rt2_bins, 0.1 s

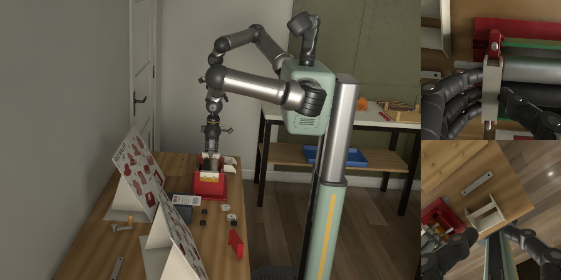R 437 -302 308, 0 1 -100, -50 -87 0, 28, tips 0 -24 145, 23 102 129, 0 22 146, -23 103 129. L 430 -82 140, 1 -3 -100, 1 100 -3, 12, tips 0 15 144, 23 -15 147, 0 -15 147, -23 -14 147. Base. Camera 406 1798 909, 1 -94 -35, -100 -4 6

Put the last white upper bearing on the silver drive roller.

0 128 128 128 128 128 128 199 128 128 128 128 128 128 128 128 128 128 128 128 128 128 126 128 128 128 255 128 128 128 128 128 128 128 128 128 128 128 128 128 128 128
